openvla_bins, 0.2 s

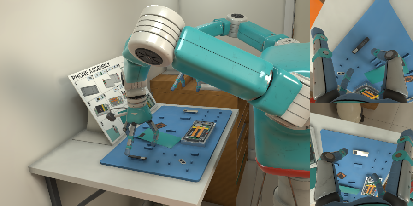R 156 -72 1219, 9 94 33, 52 24 -82, 83, tips 0 -48 123, 97 0 108, 0 49 123, -95 0 110. L -41 124 894, 10 94 34, -90 -6 42, 62, tips 0 38 123, 95 0 110, 0 -37 123, -92 0 112. Base. Camera 480, -9 -94 -33

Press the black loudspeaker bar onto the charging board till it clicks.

128 128 128 128 128 128 168 128 128 128 128 128 128 128 128 128 128 128 128 116 141 125 128 128 128 126 128 128 128 128 128 128 128 128 128 128 128 128 128 128 128
